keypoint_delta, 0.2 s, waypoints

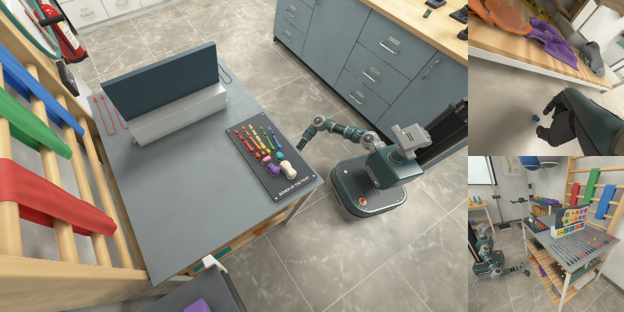R 271 1646 760, -2 100 0, -100 -2 7, 14, tips 15 27 125, 15 67 126, 7 44 74, -10 40 66, -21 39 60. Base. Camera 1692, -2 88 48, 100 2 0

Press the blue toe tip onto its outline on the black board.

R499506499498500501498499501t500500500i500500500m500500500r500500500l501500500 B500500500
